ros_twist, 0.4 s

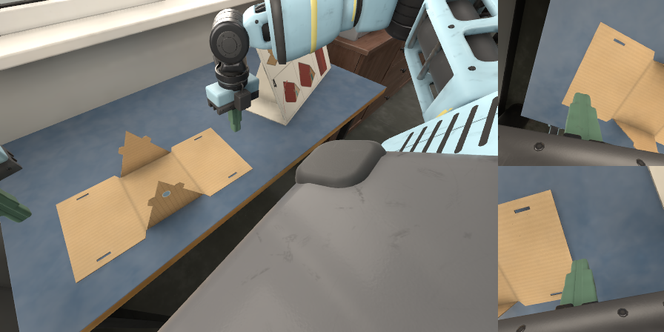R 498 -337 70, 0 0 -100, -17 -99 -1, 0. L 556 83 129, -1 0 -100, 6 -100 0, 0. Base. Camera 193 -55 429, 42 -46 -79, -74 -67 0

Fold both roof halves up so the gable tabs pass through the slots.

right_twist: {linear: {x: 0.001, y: 0.002, z: -0.041}, angular: {x: 0.00, y: 0.00, z: 0.00}}
right_gripper: {position: 0.000}
left_twist: {linear: {x: 0.031, y: 0.062, z: -0.151}, angular: {x: -0.01, y: 0.01, z: -0.46}}
left_gripper: {position: 0.000}
cmd_vel: {linear: {x: 0.000, y: 0.000}, angular: {z: 0.000}}
